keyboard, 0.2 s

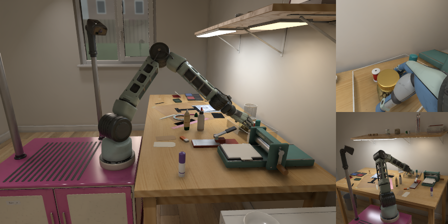R 438 417 1106, 41 77 49, 77 -1 -64, 76, tips 13 -6 105, 18 83 106, 4 84 106, -11 84 103, -23 84 88. Camera 469, 0 30 95, 100 0 0

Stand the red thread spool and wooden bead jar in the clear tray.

> a5 r29 s8 x1
